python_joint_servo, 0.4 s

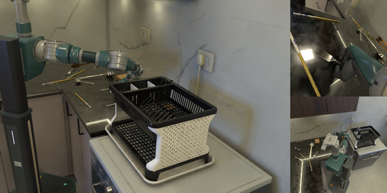R joints 71 79 -96 78 130 -73 -101, 404 -419 1, -8 0 -100, 5 100 0, 11, tips 17 28 106, 18 65 108, 7 44 74, -10 40 66, -22 39 60. Torso joints 720. Base. Camera -1191 -1003 761, 88 23 -41, 27 -96 4
arm.servo_j([1.233, 1.381, -1.667, 1.367, 2.272, -1.276, -1.763])
arm.gripper.move(0.011)
arm.move_thumb(0.017, 0.028, 0.106)
arm.move_index(0.018, 0.065, 0.108)
arm.move_middle(0.007, 0.044, 0.074)
arm.move_ring(-0.010, 0.040, 0.066)
arm.move_little(-0.022, 0.039, 0.060)
torso.move(0.720)
base.move(0.000, 0.000, 0.000)

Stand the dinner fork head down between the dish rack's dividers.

arm.servo_j([1.212, 1.366, -1.670, 1.346, 2.281, -1.261, -1.783])
arm.move_index(0.017, 0.066, 0.108)
arm.move_little(-0.021, 0.039, 0.060)
